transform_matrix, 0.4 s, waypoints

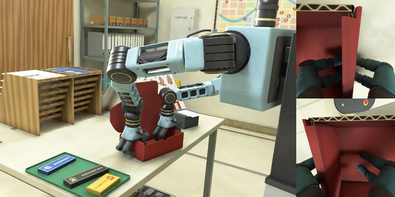R 464 -71 9, 0 -7 -100, 5 100 -7, 60, tips 19 -38 120, 19 38 120, -19 36 120, -19 -38 120. L 475 138 -2, 0 0 -100, 4 100 0, 4, tips 19 12 107, 19 -9 105, -19 -9 105, -19 12 107. Base. Camera -336 911 516, 67 -70 -23, -72 -70 5
right matrix: -0.999 0.045 -0.002 0.464 0.045 0.997 -0.067 -0.071 -0.001 -0.067 -0.998 0.009; gripper: 0.060; thumb: 0.019 -0.038 0.120; index: 0.019 0.038 0.120; middle: -0.019 0.036 0.120; ring: -0.019 -0.038 0.120
left matrix: -0.999 0.037 -0.001 0.475 0.037 0.999 0.000 0.138 0.001 0.000 -1.000 -0.002; gripper: 0.004; thumb: 0.019 0.012 0.107; index: 0.019 -0.009 0.105; middle: -0.019 -0.009 0.105; ring: -0.019 0.012 0.107
base: 0.000 0.000 0.000

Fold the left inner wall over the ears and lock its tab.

right matrix: -0.999 0.046 0.001 0.463 0.045 0.995 -0.090 -0.073 -0.005 -0.089 -0.996 0.003; gripper: 0.062; thumb: 0.019 -0.037 0.119; index: 0.019 0.041 0.122; middle: -0.019 0.042 0.120
left matrix: -0.999 0.039 0.001 0.476 0.039 0.999 0.006 0.137 -0.001 0.006 -1.000 -0.004; gripper: 0.000; thumb: 0.019 0.007 0.105; index: 0.019 -0.004 0.102; middle: -0.019 -0.005 0.102; ring: -0.019 0.004 0.102
